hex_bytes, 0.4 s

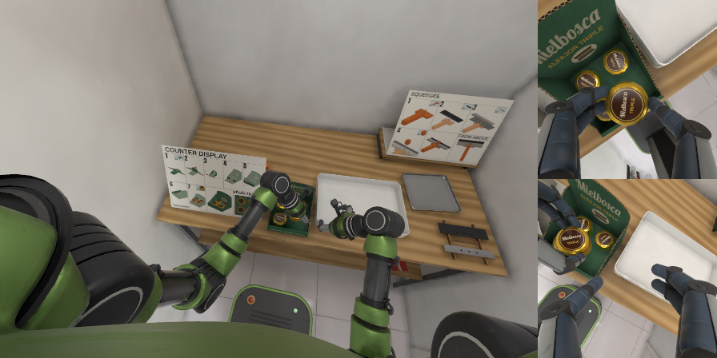R 225 728 296, -1 82 57, 88 -27 40, 66, tips 0 -43 146, 12 41 146, -12 41 147. L 110 794 342, 21 95 23, 63 5 -77, 51, tips 0 35 145, 12 -33 147, -12 -34 147. Base. Head 12 58. Camera 922, 0 85 53, 100 0 0

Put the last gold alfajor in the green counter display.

7BF86E7C17C88307F178580080080080080080080080080076A85BAC87D27D07FAB60800800800800800800800800800800800800800800
